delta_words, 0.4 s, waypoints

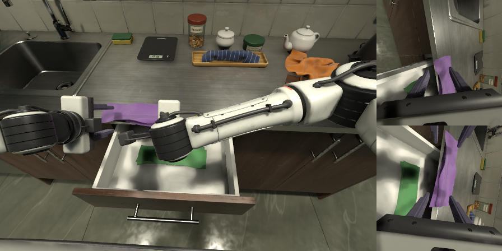R -69 412 335, -16 70 70, 3 -70 71, 64. L -251 412 345, 3 71 70, 4 -70 71, 64. Base. Head 3 52. Camera 1344, 0 79 61, 100 0 0

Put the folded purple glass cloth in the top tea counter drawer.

R left 3 down 8 away 8 tipaway 0 L down 8 away 8 E500500
